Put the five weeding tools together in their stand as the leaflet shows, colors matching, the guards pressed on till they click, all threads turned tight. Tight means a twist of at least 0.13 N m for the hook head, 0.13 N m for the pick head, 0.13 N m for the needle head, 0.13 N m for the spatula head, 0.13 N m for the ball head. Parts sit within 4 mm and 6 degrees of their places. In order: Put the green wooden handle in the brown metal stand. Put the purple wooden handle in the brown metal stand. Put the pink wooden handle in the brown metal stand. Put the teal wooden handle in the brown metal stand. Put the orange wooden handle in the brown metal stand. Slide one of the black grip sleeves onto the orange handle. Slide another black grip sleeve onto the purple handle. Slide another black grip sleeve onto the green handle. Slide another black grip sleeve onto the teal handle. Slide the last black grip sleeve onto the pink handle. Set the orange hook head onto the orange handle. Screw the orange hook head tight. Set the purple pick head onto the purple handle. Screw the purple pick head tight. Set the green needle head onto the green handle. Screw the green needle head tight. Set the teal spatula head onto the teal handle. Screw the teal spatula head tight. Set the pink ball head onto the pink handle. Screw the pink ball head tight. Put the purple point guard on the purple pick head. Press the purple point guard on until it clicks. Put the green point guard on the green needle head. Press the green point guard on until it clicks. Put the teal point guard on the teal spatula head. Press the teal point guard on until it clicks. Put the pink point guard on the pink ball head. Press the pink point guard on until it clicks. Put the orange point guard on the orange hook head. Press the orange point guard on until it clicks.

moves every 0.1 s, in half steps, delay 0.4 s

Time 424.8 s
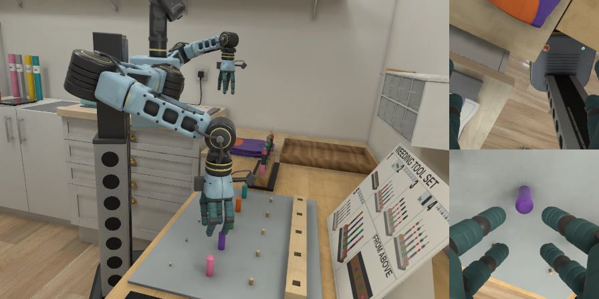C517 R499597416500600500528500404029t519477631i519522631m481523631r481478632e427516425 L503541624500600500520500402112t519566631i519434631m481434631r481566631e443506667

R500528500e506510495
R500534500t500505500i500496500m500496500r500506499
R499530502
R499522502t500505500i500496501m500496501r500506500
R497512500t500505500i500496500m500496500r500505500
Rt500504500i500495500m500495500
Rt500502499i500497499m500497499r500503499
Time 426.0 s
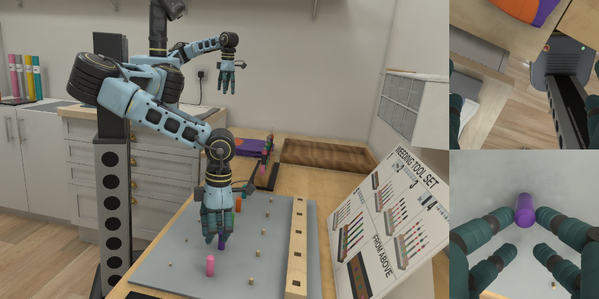C517 R499603416500600500528500404015t519485631i519516631m481516631r481486631e429518424 L503541624500600500520500402112t519566631i519434631m481434631r481566631e443506667

R497460500t500504499i500493498m500501501r500499501
R497458500t500503499i500495498m500503501r500497501
R499468502t500503499i500495498m500503501r500497501
Rt500502500i500495499
hold
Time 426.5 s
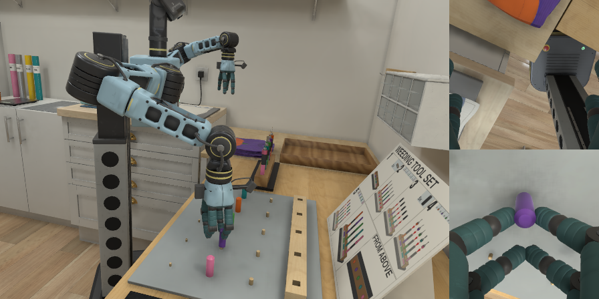C517 R499601416500600500528500404012t519487630i519515630m481507628r481495628e428517424 L503541624500600500520500402112t519566631i519434631m481434631r481566631e443506667

hold
Rt500503499
Ri500496498r500499500
R499498504
R515488523
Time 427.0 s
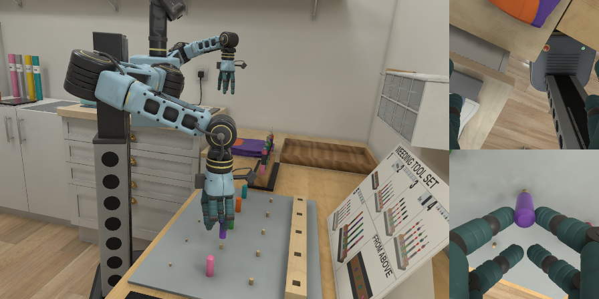C517 R499595416500600500528500404013t519486631i519515631m481510629r481492629e427516425 L503541624500600500520500402112t519566631i519434631m481434631r481566631e443506667

R534474549e520506490
R556458580e540510482
R571448603500498500500e558516475
R579442619
R581440627t500504499i500495499r500501500
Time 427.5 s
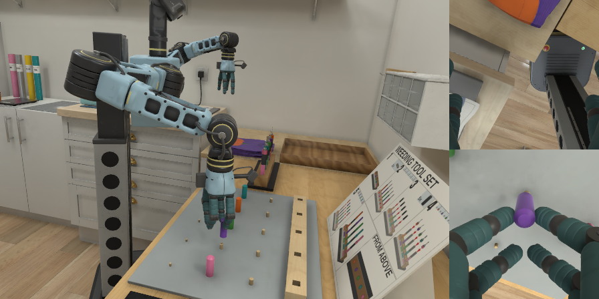C517 R500595418500600500527500404013t519486631i519515631m481510629r481491629e427516425 L503541624500600500520500402112t519566631i519434631m481434631r481566631e443506667

R579442633501498498500i500494499m500499500r500502500
R575442638t500505498i500493497m500498499r500503499
R573444641501496498500t500505498i500491497m500497499r500503499
R569444644
R563446644i500492498m500499500r500501500
